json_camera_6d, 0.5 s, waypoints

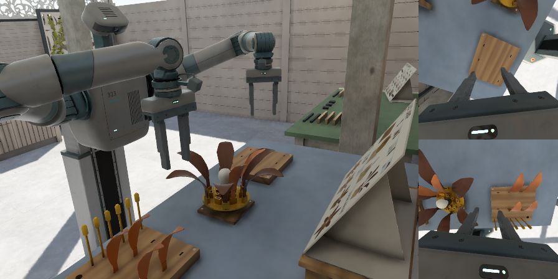R -83 51 791, 7 94 34, -71 29 -65, 54. L 211 -109 1226, 6 94 34, -100 3 8, 73. Base. Camera 578, -5 -94 -34
{"right": {"position": [-0.083, 0.051, 0.791], "rotation": [0.704, 0.191, -0.684, -0.707, 0.287, -0.647], "gripper": 0.054}, "left": {"position": [0.211, -0.109, 1.226], "rotation": [-0.066, 0.344, -0.937, -0.996, 0.029, 0.081], "gripper": 0.073}, "base": [0.000, 0.000, 0.000]}

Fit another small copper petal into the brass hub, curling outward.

{"right": {"position": [-0.180, 0.157, 0.750], "rotation": [0.827, 0.146, -0.542, -0.559, 0.314, -0.768], "gripper": 0.054}, "left": {"position": [0.210, -0.109, 1.226], "rotation": [-0.065, 0.345, -0.936, -0.996, 0.031, 0.081], "gripper": 0.073}, "base": [0.000, 0.000, 0.000]}
